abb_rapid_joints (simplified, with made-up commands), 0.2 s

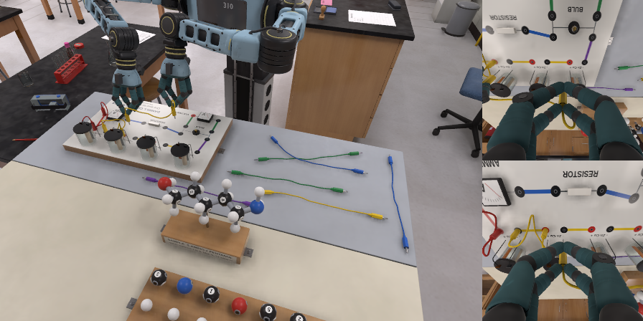R joints 109 50 -117 121 78 -64 -28, 467 -157 992, 30 7 -95, -20 98 0, 0, tips 19 -4 131, 19 7 131, -19 9 131, -19 -8 131. L joints 93 20 -88 113 -105 96 -166, 422 11 1050, 30 7 -95, -21 98 0, 0, tips 19 7 129, 19 -4 129, -19 -8 130, -19 8 129. Torso joints 750. Base. Camera 1028 571 1585, -63 -33 -70, -48 88 2
T_ROB_R: MoveAbsJ [108.9,49.7,-117.2,120.7,77.8,-63.7,-28.1], v10, fine, tool0;
T_ROB_R: g_MoveTo 0.0;
T_ROB_R: Set_thumb [18.6,-3.6,130.8];
T_ROB_R: Set_index [18.6,6.8,130.9];
T_ROB_R: Set_middle [-18.6,8.8,131.2];
T_ROB_R: Set_ring [-18.6,-7.8,131.4];
T_ROB_L: MoveAbsJ [92.7,19.9,-88.4,112.6,-104.5,95.8,-166.4], v10, fine, tool0;
T_ROB_L: g_MoveTo 0.0;
T_ROB_L: Set_thumb [18.6,7.4,129.0];
T_ROB_L: Set_index [18.6,-3.6,128.6];
T_ROB_L: Set_middle [-18.6,-8.0,129.7];
T_ROB_L: Set_ring [-18.6,8.2,129.4];
Set_torso [749.9];
Set_base [0.0,0.0,0.0];

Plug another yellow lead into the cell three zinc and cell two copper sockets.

T_ROB_R: MoveAbsJ [105.0,47.9,-120.7,120.0,71.5,-59.3,-24.4], v200, fine, tool0;
T_ROB_R: Set_thumb [18.6,8.8,124.8];
T_ROB_R: Set_index [18.6,-12.7,120.7];
T_ROB_R: Set_middle [-18.6,-11.3,121.0];
T_ROB_R: Set_ring [-18.6,12.7,120.7];
T_ROB_L: MoveAbsJ [92.6,19.7,-88.6,112.6,-104.7,95.6,-166.1], v20, fine, tool0;
T_ROB_L: Set_thumb [18.6,-0.5,125.9];
T_ROB_L: Set_index [18.6,9.1,122.1];
T_ROB_L: Set_middle [-18.6,7.7,122.1];
T_ROB_L: Set_ring [-18.6,-7.5,122.0];
